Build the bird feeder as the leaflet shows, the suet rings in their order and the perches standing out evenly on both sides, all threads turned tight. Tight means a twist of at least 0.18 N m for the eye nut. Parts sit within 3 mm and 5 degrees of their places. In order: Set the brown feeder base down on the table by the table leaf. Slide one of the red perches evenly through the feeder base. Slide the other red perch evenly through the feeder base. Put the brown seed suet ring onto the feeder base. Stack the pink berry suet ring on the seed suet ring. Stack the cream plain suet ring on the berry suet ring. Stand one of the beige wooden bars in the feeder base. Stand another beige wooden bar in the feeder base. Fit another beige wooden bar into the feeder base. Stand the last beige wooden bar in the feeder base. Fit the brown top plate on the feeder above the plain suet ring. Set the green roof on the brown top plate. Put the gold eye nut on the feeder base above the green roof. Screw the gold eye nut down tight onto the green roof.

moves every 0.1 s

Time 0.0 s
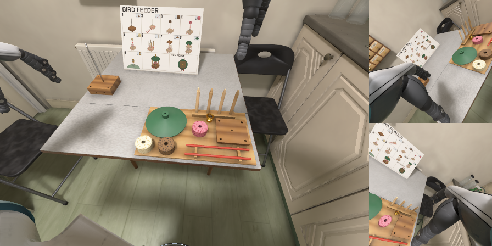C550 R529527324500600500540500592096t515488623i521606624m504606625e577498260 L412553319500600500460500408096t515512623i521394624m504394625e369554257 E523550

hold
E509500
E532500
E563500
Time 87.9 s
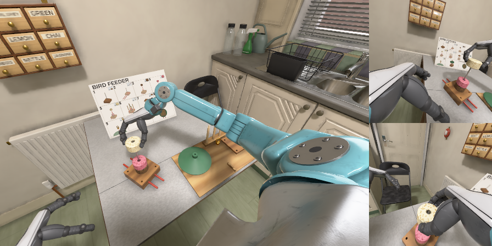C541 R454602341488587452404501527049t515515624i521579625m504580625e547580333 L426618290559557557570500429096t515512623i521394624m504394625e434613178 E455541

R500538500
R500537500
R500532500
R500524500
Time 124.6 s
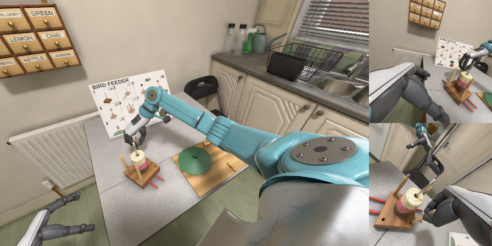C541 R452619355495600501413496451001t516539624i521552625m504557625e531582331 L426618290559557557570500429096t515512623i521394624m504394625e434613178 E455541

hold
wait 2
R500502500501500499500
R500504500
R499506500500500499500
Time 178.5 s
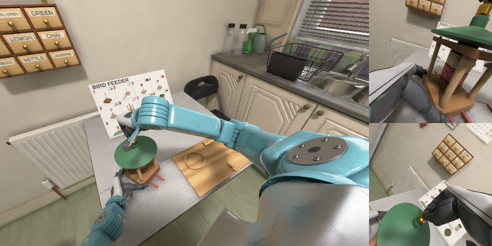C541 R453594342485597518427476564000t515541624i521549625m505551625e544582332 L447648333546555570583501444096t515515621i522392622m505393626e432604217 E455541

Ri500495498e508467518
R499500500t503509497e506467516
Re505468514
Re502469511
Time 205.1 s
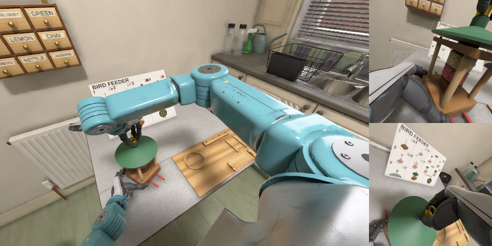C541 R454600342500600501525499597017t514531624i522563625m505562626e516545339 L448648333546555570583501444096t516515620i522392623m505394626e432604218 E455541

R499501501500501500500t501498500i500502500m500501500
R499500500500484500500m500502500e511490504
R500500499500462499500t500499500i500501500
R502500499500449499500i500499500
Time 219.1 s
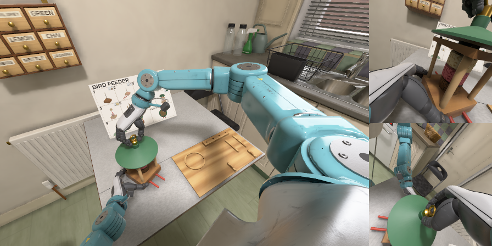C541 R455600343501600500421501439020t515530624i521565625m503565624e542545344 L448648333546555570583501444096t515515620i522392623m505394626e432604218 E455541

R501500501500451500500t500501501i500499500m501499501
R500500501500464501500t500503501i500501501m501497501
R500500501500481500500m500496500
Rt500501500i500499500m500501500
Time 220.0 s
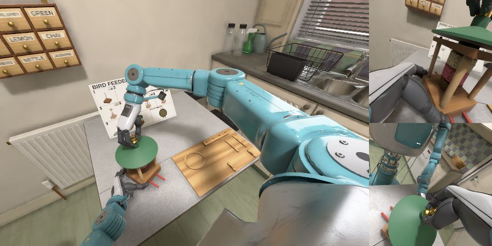C541 R455600343501600500456500410016t515533624i521565625m504564625e528548342 L448648333546555570583501444096t515515620i522392623m505394626e432604218 E455541

hold
R500500501501502500500
R500500501501507500500
R500500500501523500500e525496504
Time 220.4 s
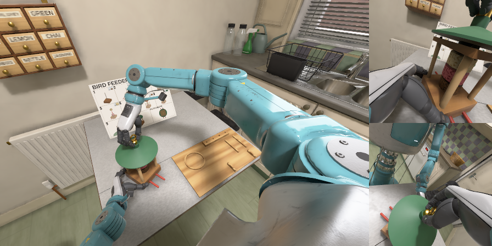C541 R455600343501600501448501415015t515534624i522564625m504563625e529548342 L448648333546555570583501444096t515515620i522392623m505394626e432604218 E455541

R500501500500540501500t501507498m500497500
R501501500500548501500i499494498m500497499
R500501500500549501500t502509497m500496499e537488502
R499500499500546501500i499493498
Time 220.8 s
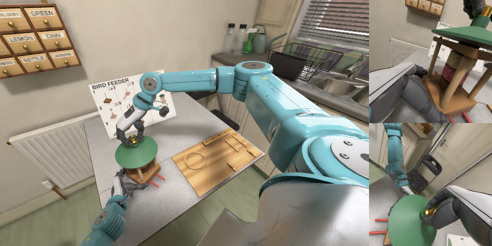C541 R455600342501600501406501467014t515534624i521564625m504563625e545545344 L448647333546555570583501444096t516515620i522392623m505394626e432604218 E455541

R499500499500542501500
R499500500500540501500
R499500500500540501500
R499500500500542501500
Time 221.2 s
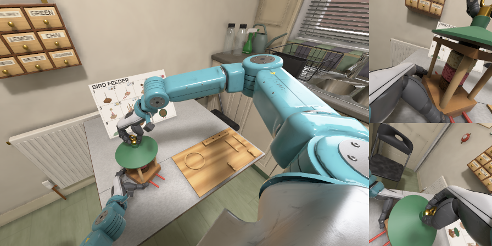C541 R455600342501600501403501525014t515534624i521563625m504563625e550541344 L448647333546555570583501444096t515515620i522392623m505394626e432604218 E455541

R498500500500546501500
R498500500500549501500
R497500501500549501500
R497500501500549501500
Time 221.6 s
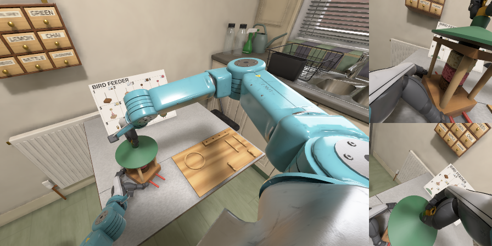C541 R454600342500600500443500582014t515533624i521562625m504563625e540543344 L448647333546555570583501444096t516515620i522392623m505394626e432604218 E455541

R498500501501550500500
R498500501501550500500e453505491
R498500502500550500500t502510497i500496499e454501488
R499500501500546500500t502507498i500498499m501498499e459491487
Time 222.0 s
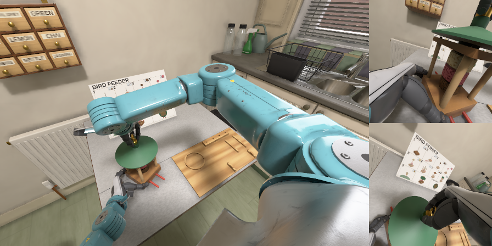C541 R453600342500600500512500599014t515533624i521561624m504563625e521545341 L448648333546555570583501444096t516515620i522392623m505394626e432604218 E455541

R500500501500531499500t501502500i499500500m500499500e471487490
R500500501500516499500t500499500i500501500m500499500
R500500501500507500500t501499500i500502500m500501500
R500500500t501499499i500503500m500502499
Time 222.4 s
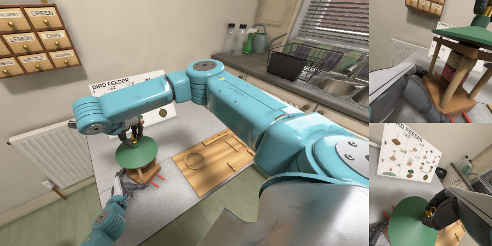C541 R453600342500600501535499594018t514531624i521563625m504564625e513542338 L448648333546555570583501444096t515515620i522392623m505394626e432604218 E455541

Rt501499499i500503500
Rt501499500m500502500
Rt500497500i500503500m500503500
Rt500495500i500503500m500504500
Rt500495500i500503500m500503500
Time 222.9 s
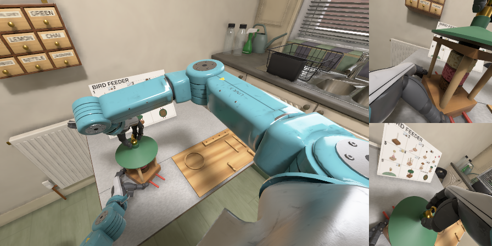C541 R453600342500600501535499594026t515527624i521567625m504568625e513542338 L448648333546555570583501444096t515515620i522392623m505394626e432604218 E455541

Ri500502501
R500500500500499500500t500496501i500504501m500503501e502496501
R500499500499496502500t500496500i500504500m500504500e507490503
R500498501497493504500e513487505
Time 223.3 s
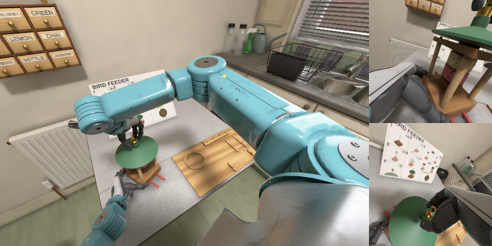C541 R453600342498600500531501595035t515522624i521571625m504572625e514540338 L448648333546555570583501444096t515515620i522392623m505394626e432604218 E455541

R501497501496490506500i500502500
R502497501496488507500
R501497501496487507500
R501497501496487507500
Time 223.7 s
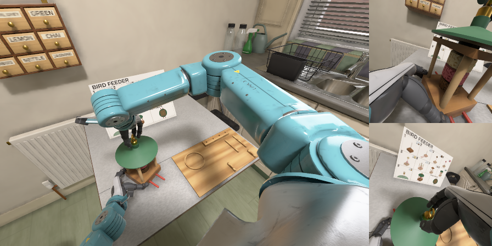C541 R453598342489599493513509599037t515521624i521573625m504573625e523538341 L448648333546555570583501444096t515515620i522392623m505394626e432604218 E455541

R501498501496487507500
R501498501495487508500
R501497501495487508500
R501497501496487507500
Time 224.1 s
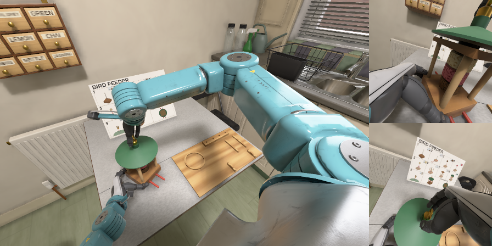C541 R454597342480597484492515599037t515521624i521573625m504573625e534539343 L448648333546555570583501444096t515515620i522392623m505394626e432604218 E455541

R500497501496487507500
R500498501495487508500
R501498502495487508500
R501498502496487507500
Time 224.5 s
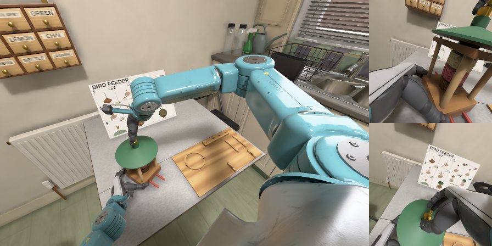C541 R454596342474593473471519594037t515521624i521573625m504573625e544541344 L448648333546555570583501444096t515515620i522392623m505394626e432604218 E455541

R500499501496487507500
R500501501495487507500
R500501501495487508500
R500501502495487508500
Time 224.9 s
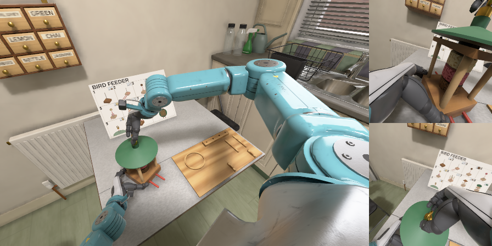C541 R453596342471588462451521585037t515521624i521573625m504573625e552543343 L448648333546555570583501444096t515515620i522392623m505394626e432604218 E455541

R501501501496487507500
R500500501496487507500
R500501501496487508500
R500501502495487508500
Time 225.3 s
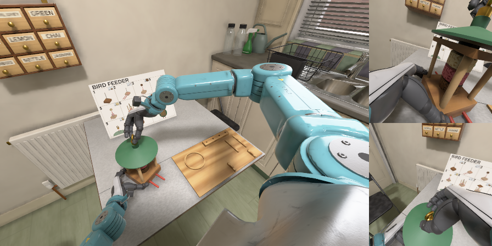C541 R453596342470582451433519572037t515521624i521573625m504573625e557545342 L448648333546555570583501444096t515515620i522392623m505394626e432604218 E455541

R500501502495487507500
R499500502496487507500t501502500i500497500m500497500
R499501501496487507500t501504500i500495500m500496500
R500501501496487508500i500495500m500496500
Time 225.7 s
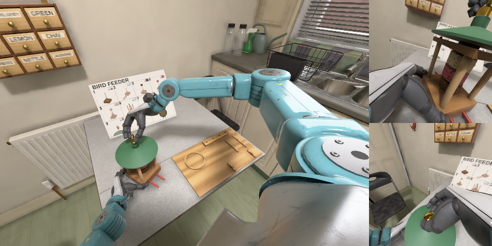C541 R453596342472576441421516559033t515523624i521570625m504571625e557549342 L448648333546555570583501444096t515515620i522392623m505394626e432604218 E455541

R500501501496487508500t500503500i500495500m500496500
R499501501496487507500t500503500i500496500m500496500
R499502500496486507500m500496500
R499502500496486507500t500503500
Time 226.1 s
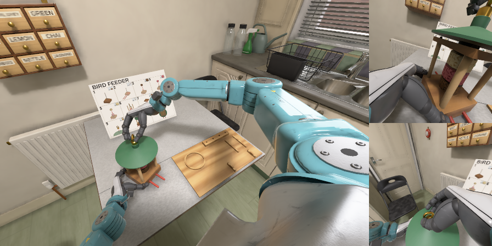C541 R453596342477568431408509539023t515527624i521565625m504565625e554555342 L448648333546555570583501444096t515515620i522392623m505394626e432604218 E455541

R499501501495487507500t500500501m500501500
R499501501496488507500t500506499i500494499m500498500e485509500
R500501501497490506500t500501500i500499500m500499500
R500500500498492504500t500505499i500498499
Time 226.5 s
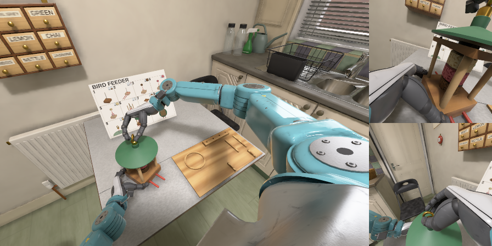C541 R454596342483562424403501523018t516530624i521562625m504564625e548559341 L448647333546555570583501444096t515515620i522392623m505394626e432604218 E455541

R500500500498496502500t501513497i499493498m501496499
Rt500503501i500497501m500496501
R499500500500500500500t500495501i500499501m500496500
Rt500493501i500499501m500496500
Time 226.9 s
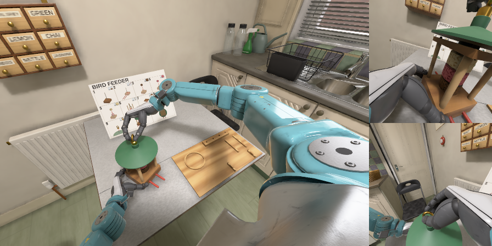C541 R453596342484561423402500520013t515531624i521559625m504560625e547560341 L448647333546555570583501444096t515515620i522392623m505394626e432604218 E455541

R500501500500504500500i500495500m500495500 Lt501495502i497510503
R501501500500508500500m500495500
R502501500500513500500i500495500m500495500
R502501500500516500500t500505499i500497499m500499499
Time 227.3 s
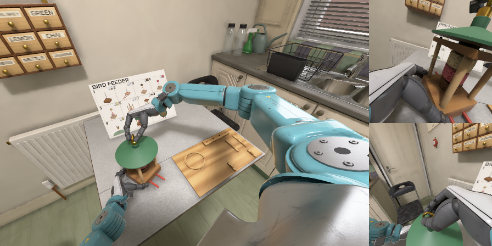C541 R453596342473561426406500534011t515528624i521553626m504555626e552559341 L448647333546555570583501444096t515516621i522392623m505394626e432604218 E455541

R503500500500518500500t501508499i500497499m500499499
R503501500500518500500t501509499i500497499m500498499
R502501499500518500500t501507499i500498499m500496499
R501501499500518499500t501507498i500498499m500494498
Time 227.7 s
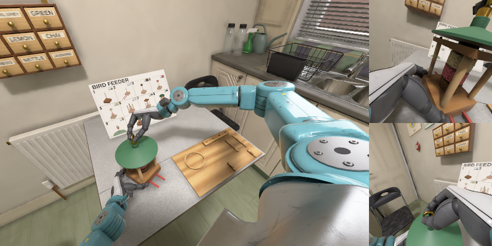C541 R454596343457562434417500555007t514531624i521550624m504557626e562556340 L448647333546555570583501444096t516516621i522392623m505394626e432604218 E455541

R501502499500518499500i500498499e512479500
R501502499500517500500t502508498
R501502499500515500500t502510498i500498499m501494497e506485500
R501502498499512500500t503511497i499497499m501493497
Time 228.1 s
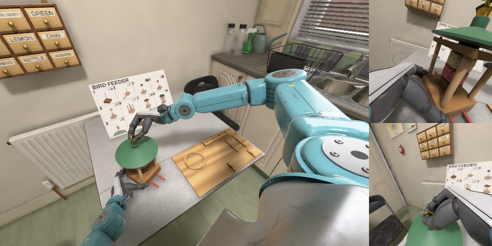C541 R454596343441562448434500575006t514532624i521549624m504557626e567548339 L448648333546555570583501444096t516516621i522392623m505394626e432604218 E455541

R500502498499511499500t503512497i499496499m500492496
R499502498500513499500t503512497m500491496
R500502499500516499500t503513497i500494498
R500502500500518500500
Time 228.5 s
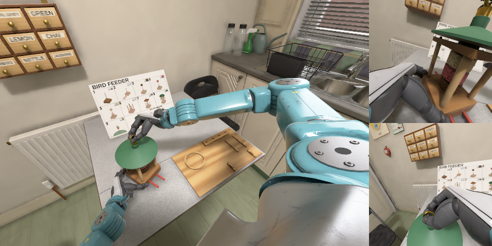C541 R454596342432562461450500587005t514533624i521549624m504557626e570553338 L448648333546555570583501444096t515516621i522392623m505394626e432604217 E455541

R500502500500519500500t504514496i500493497m501489495
R499501499500519500500
R499501499500519500500t504515495m500492496
R499501499500519500500t504514495i499493497m500492496e487512501
